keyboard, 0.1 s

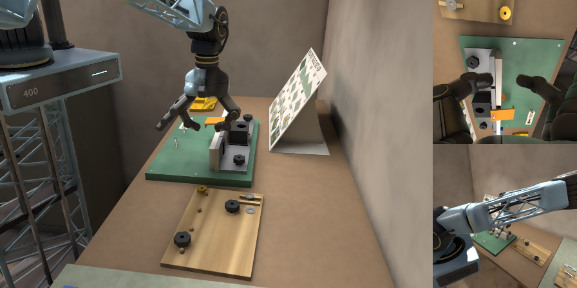R -27 374 859, -1 100 1, -99 -2 17, 38, tips 0 -32 156, 30 124 157, 0 30 160, -30 124 157. Base. Camera 518, 0 44 90, 100 1 0

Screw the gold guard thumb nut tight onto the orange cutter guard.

> a4 f6 s20 x1 thumb 0 -7 5 index 0 -1 1 middle 0 -4 -1 ring 0 0 1
